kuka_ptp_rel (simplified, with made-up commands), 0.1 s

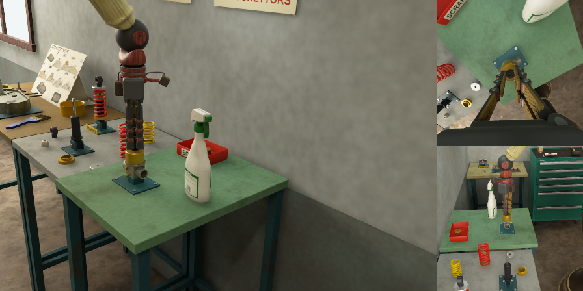R joints 1 34 23 85 0 37 -153, 659 -9 130, 0 0 -100, -48 -88 0, 19. Torso joints 267. Camera 140 -963 539, 61 71 -36, 77 -64 5

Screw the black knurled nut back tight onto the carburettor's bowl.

PTP_REL {A1 -0.06, A2 0.02, A3 0.11, A4 -0.11, A5 -0.08, A6 -0.05, A7 11.98}
GRIP(9.8)
